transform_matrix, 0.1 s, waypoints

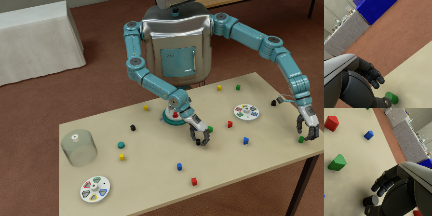R 648 68 28, 11 -8 -99, 59 81 0, 30, tips 15 25 124, 24 69 125, 7 69 126. L 674 521 54, 0 0 -100, -92 -39 0, 29, tips 15 -25 124, 24 -69 125, 7 -69 125. Base. Camera 1497 9 941, -77 -8 -64, -2 99 -10
right matrix: -0.800 0.591 0.105 0.648 0.586 0.807 -0.077 0.068 -0.130 0.000 -0.991 0.028; gripper: 0.030; thumb: 0.015 0.025 0.124; index: 0.024 0.069 0.125; middle: 0.007 0.069 0.126
left matrix: 0.395 -0.919 -0.002 0.674 -0.919 -0.395 0.002 0.521 -0.002 0.001 -1.000 0.054; gripper: 0.029; thumb: 0.015 -0.025 0.124; index: 0.024 -0.069 0.125; middle: 0.007 -0.069 0.125
base: 0.000 0.000 0.000

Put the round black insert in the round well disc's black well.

right matrix: -0.795 0.597 0.108 0.648 0.591 0.802 -0.084 0.068 -0.137 -0.003 -0.991 0.028; gripper: 0.021; thumb: 0.015 0.029 0.124; index: 0.024 0.065 0.125; middle: 0.007 0.064 0.125
left matrix: 0.384 -0.923 0.001 0.674 -0.923 -0.384 0.001 0.520 -0.001 -0.001 -1.000 0.054; thumb: 0.015 -0.024 0.124
